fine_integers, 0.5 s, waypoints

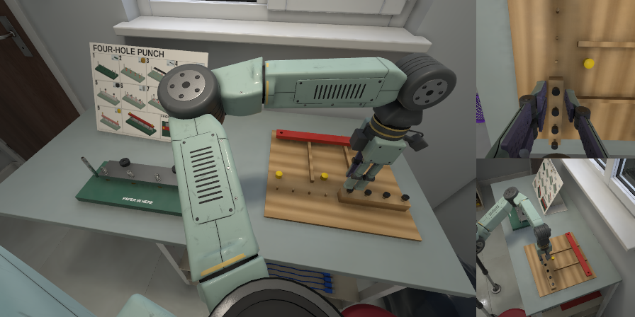R 635 -85 102, -1 0 -100, 96 29 -1, 26. Base. Camera 229 35 504, 62 30 -73, 43 -90 0
63495,-8536,10206,-18688,-25130,34,2615,0,0,0

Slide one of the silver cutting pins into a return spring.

63863,-9631,8584,-18749,-25195,16,2616,-10,10,0
